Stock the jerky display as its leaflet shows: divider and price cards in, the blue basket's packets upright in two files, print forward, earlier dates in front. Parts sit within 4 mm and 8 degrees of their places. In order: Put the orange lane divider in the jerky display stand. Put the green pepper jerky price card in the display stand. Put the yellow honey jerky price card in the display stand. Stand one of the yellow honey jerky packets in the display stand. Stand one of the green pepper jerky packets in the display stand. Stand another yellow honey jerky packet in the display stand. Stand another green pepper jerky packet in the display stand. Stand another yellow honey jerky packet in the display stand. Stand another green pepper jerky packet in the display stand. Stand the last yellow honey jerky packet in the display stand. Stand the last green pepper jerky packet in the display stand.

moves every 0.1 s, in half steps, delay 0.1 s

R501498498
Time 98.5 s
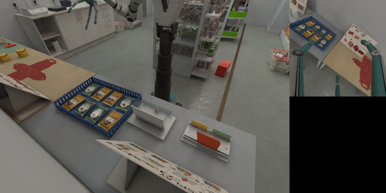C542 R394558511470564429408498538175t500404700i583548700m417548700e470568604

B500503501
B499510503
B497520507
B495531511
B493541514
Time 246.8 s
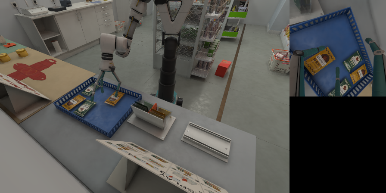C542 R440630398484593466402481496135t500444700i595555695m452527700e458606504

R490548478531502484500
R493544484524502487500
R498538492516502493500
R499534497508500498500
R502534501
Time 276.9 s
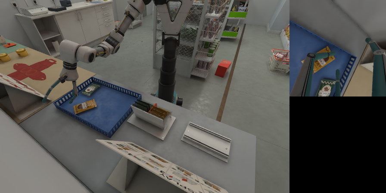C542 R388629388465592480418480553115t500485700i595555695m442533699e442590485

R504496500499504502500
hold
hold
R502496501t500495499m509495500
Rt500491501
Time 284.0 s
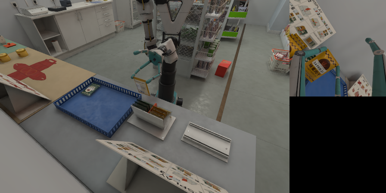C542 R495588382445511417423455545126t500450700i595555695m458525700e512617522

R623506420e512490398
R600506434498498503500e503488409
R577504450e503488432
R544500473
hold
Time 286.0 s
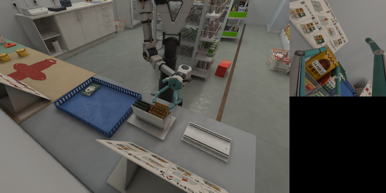C542 R519612365446499416426452548126t500450700i595555695m458525700e509616501

hold
hold
hold
R503500499
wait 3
R504504505t500501500m503498500
R506510506m502499500
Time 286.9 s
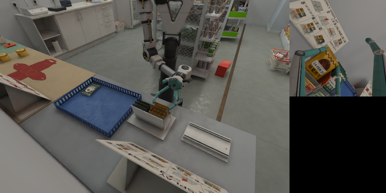C542 R519613365446500416426452548126t500450700i595555695m458525700e509616501

R506514506t500501500
R504512505
R504506505
Rm501497500
R503498502
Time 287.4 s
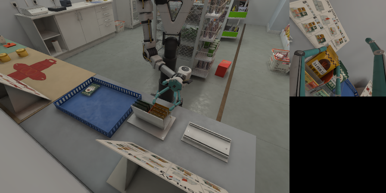C542 R519615366446500416426452548127t500449700i595555695m457526701e509616501

hold
hold
Rt500496500m497502500
hold
Rt500496500m497502500
Rt500498500m497501500
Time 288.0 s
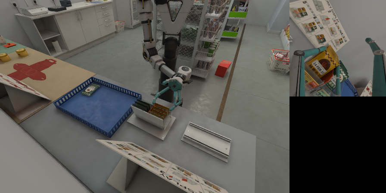C542 R519615366446500416426452548131t500446700i595555695m455527701e509616501

Rm498500499
hold
Rm499500499
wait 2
R510488515
R519476530
R529462548
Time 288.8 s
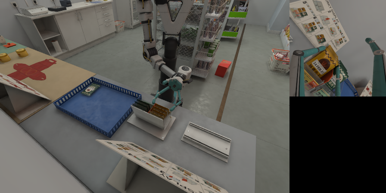C542 R520615367446500416426452547134t500445700i595555695m452528700e509616502

R526454558503500499500
R490458564508500498500
R442466565515500495500e468510572
R392480563521498492500
R365488561524496487500
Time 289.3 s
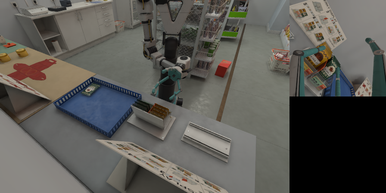C542 R517607379447506416425451544134t500445700i595555695m452528700e510618513

R353492559527496486500e430500582
R350494559527496486500e426496572
R351498558529496487500e419492561
R350504555531496488500e412488550
R351510553533496487500e402482539
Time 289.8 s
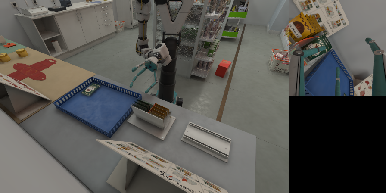C542 R485608392452529417418452531134t500445700i595555695m452528700e494618530

R351516550534496486500e392476528
R352522549538494483500e383466523
R351524546539494481500e374458520
R351526546539494481500e369446517
R352526544539494481500e369438517
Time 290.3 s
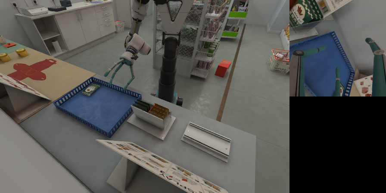C542 R453614403461555426412455514134t500445700i595555695m452528700e470612537

R351528546539494481500e372428514
R352526544539494481500e379422511
R352526544539494481500e386418506
R352526544538494483500e398416499
R358526543538494483500
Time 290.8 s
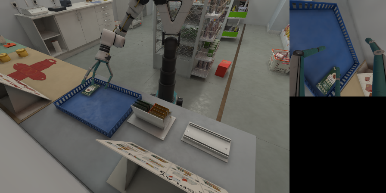C542 R421623413473578444406466498134t500445700i595555695m452528700e443597540

R367524539535494484500
R393518531529496487500
R421514523521498489500
R458506515512498496500
R481500508
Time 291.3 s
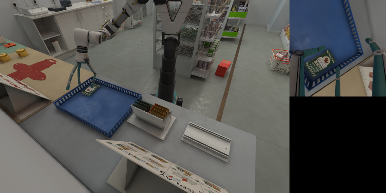C542 R396629421483591461403477488134t500445700i595555695m452528700e428583537

hold
hold
hold
Rt500506500m496502500
hold
hold
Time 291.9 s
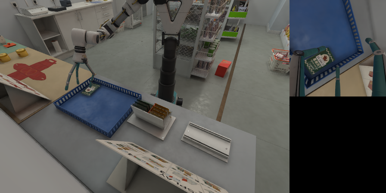C542 R395629422483591463403477487134t500448700i595555695m450529700e426581536

hold
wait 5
R500514493510500495500
R497530486522502490500
R493544477530502485500
R493546477533502485500
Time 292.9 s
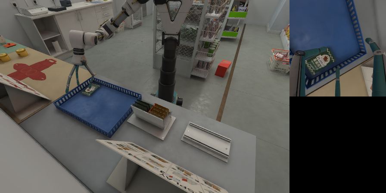C542 R395633421486594470403482486133t500450700i595555695m448530700e425581532

R496542484525500489500
R499536490516500493500
R502534497
R503534499
R502534501500500500500
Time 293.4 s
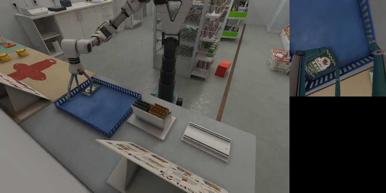C542 R394642418493598484402491485133t500450700i595555695m448530700e424581518

R502534501
R501522503
R503510502
hold
hold
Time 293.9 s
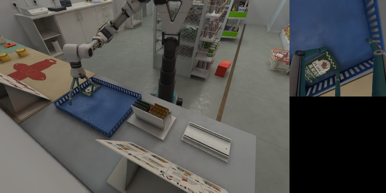C542 R394648418493598484402491485133t500450700i595555695m448530700e426583518

hold
Rt500507500m511494500
hold
hold
Rt500507499m511492499
Rt500510499m511490500
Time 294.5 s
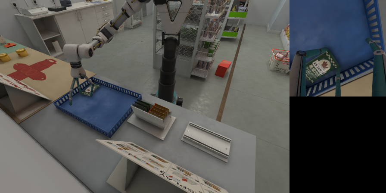C542 R394648418493598484402491485127t500454700i595555695m454528700e426583518

Rt500513498m510488499
Rt500514498m508485499
Rm508484499
Rm508484499
hold
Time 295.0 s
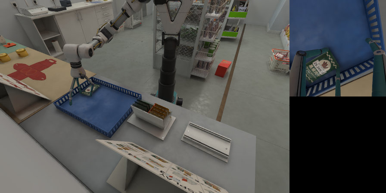C542 R394648418493598484402491485126t500457699i595555695m453528700e426583518

hold
Re487484502
R503496499e474466505
Re460448509
Re457440509
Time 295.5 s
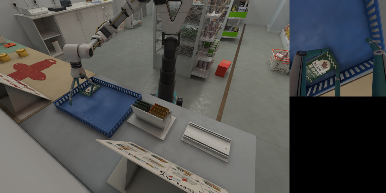C542 R394648418493598484402491485126t500457699i595555695m451527700e424581519

R502496504e461440511
R504484509490502505500e467446536
R505470515479502511500
R510454522466504517500
R512444523459504522500
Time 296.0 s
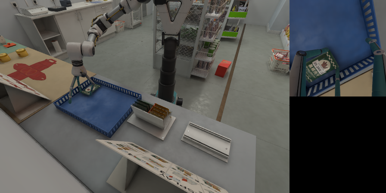C542 R394645419489597478402485487126t500457699i595555695m451527700e416569524

R518444525456504523500e499454614
R521446527456504523500e519482612
R524446531453504523500e548520618
R525444540448504525500e587562631
R526442550443506529500e630596641
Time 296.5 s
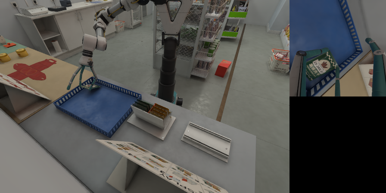C542 R396633422473581449406467498126t500457699i595555695m451527700e418563548

R527444560440508534500e675620640
R532442563439508536500e701620620
R547430547443508533500e705612586
R561414523449506530500e692600545
R580402492458506524500e661590504
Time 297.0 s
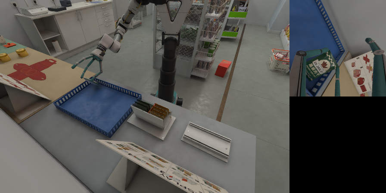C542 R402617432456545423415451520126t500457699i595555695m451527700e451584575

R594402468465504519500e628580474
R611420448476504513500e599572452
R625440435483502509500e586570435
R636456425489502507500e583566424
R640462423491500504500
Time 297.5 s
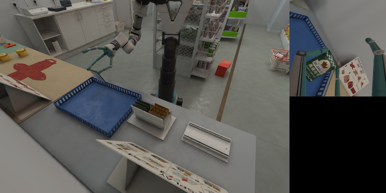C542 R424599423449523417422446533126t500457699i595555695m451527700e478601570

R642464422493500503500
R641466424493498503500e595546412
R642466422493498503500e596538413
R641468424493498503500e597526416
R641472421493500503500e599516417
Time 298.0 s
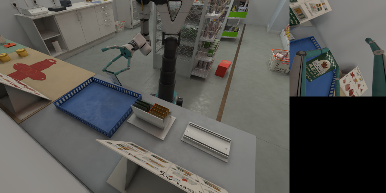C542 R454591407448517416424446536126t500457699i595555695m451527700e500613551

R641478421493500503500e596508422
R639488416493500503500e556508422
R636496414493498503500e527510420
R629504414492498505500e492512416
R617506421493498503500e496508421
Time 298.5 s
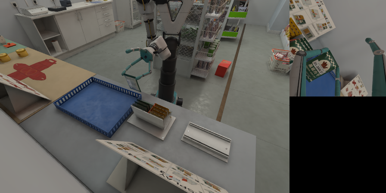C542 R484588389447512416426446539126t500457699i595555695m451527700e517616532

R596506437493498503500e487504429
R570504453e483502443
R540504475e481502465
hold
hold
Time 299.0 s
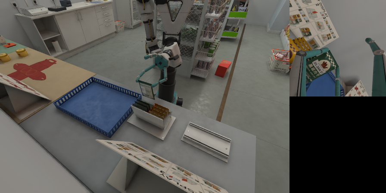C542 R500589377447508416426446541126t500457699i595555695m451527700e515617518

hold
hold
R503518499501500503500
R504542500499500506500
R503576502498500508500
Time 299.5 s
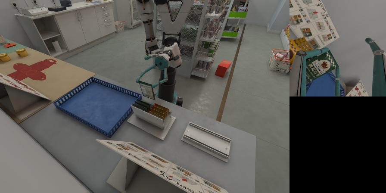C542 R500590377447508415426446541126t500457699i595555695m451527700e515617517

R502598504493500508500
R499604502491500507500
R498596499491500507500
R499562497492498505500
R501530498
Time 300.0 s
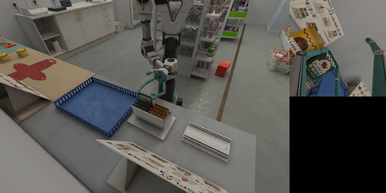C542 R500610377447501415430444544126t500457699i595555695m451527700e505618520

hold
hold
hold
R502504504t500500501m507492499
R504510505
R505514508t500501500m507492500
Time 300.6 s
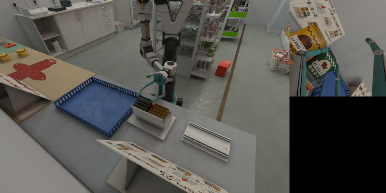C542 R500613377447500415429444544127t500455700i595555695m451526700e503618520

R506510506t500504499m505493500
R504506505t500505499
Rt500503499m502496500
hold
hold
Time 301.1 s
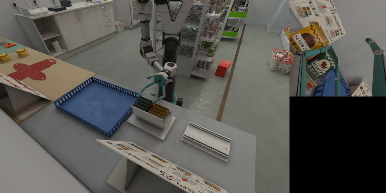C542 R500615378447500415429444544128t500454699i595555695m451526700e502618521

Rt500496500m497502500
hold
Rm497502500
Rm498502500
Rt500501501m499502500
Rt500501500
Rt500501500m501501499
Rm501501500
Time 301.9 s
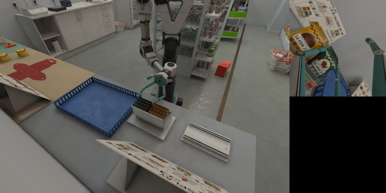C542 R500615378447500415429444544133t500451699i595555695m448529699e502618521

hold
Rm500501500
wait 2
R509488512
R518480525
R527468540
R531460546500502500500
R531460546
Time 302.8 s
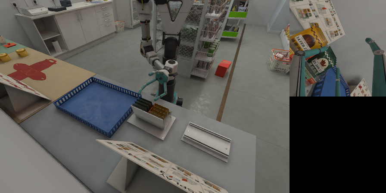C542 R503612382447500415429444543133t500451699i595555695m448530699e504618523

R527462540
R519476527
hold
hold
hold
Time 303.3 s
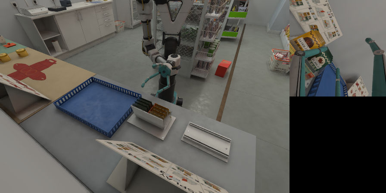C542 R507606388447500415430444544133t500451699i595555695m448530699e507618529

Re489502496
Re465504484
Re441504469
Re427502458
Rt500484500i483490505m496502500e427500454
R501496498501502491500t500478500i471484505m491505500e458500461
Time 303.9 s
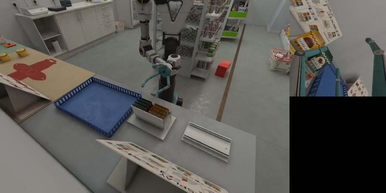C542 R507606388447500415430444544133t500451699i595555695m448530699e500618525

R499492495502506480500t500476500m486508500
R499486490503512464500t500481500i492496500m485509500
R497484486503518453500t500483500i507504500m485509500
R494482483503522444500t500486500i511506500m488507500
R491482480504524439500
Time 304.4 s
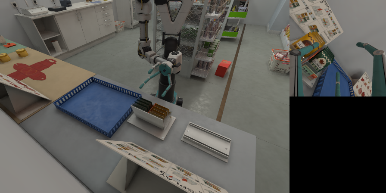C542 R506605387443511418424456548151t500418700i571541700m429541700e501618519

R488478481503524437500e591486454
R487480483504524435500e563486438
R485478482504524435500e533484422
R485478482504524435500e527482416
R485478479504524435500e524478414
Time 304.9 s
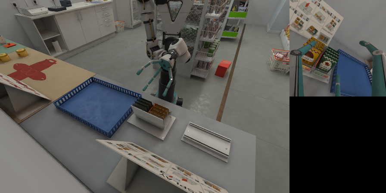C542 R503604383442541430421492561168t500409700i579545700m422545700e517616508

R485480482503524437500e529476417
R485480482504522439500e538472425
R486484485503522444500e535472430
R489484487503518453500e515476439
R492488490503514464500e501482452
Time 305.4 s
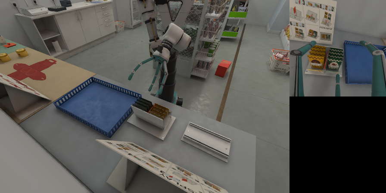C542 R500602380456567440437524574168t500409700i579545700m422545700e524611491

R494492494502508478500
R498494499
hold
hold
hold
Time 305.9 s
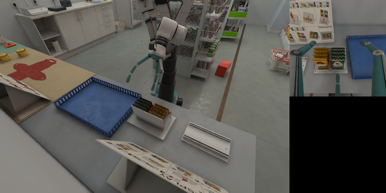C542 R499601378464574444447533578168t500409700i579545700m422545700e524608485

R497518493
R490540485
R484560476
R483566474e475512515
R485562475
R487554478
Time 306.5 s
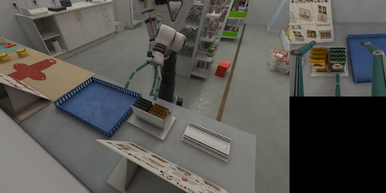C542 R497609375464575444447533578168t500409700i579545700m422545700e522610487

R492536486
hold
hold
hold
hold
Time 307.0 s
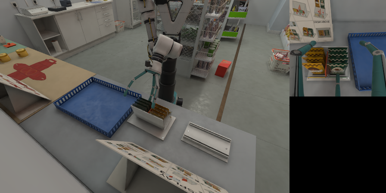C542 R495617372464574444447533578168t500409700i579545700m422545700e520611489

R499498497
R497498493
R496498491
R496496491
R496496491
R496496491
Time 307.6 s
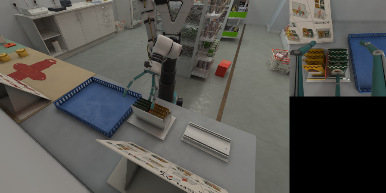C542 R494617370464574443447533578168t500409700i579545700m422545700e519611488

hold
hold
hold
R506494506
R510490511m502498501
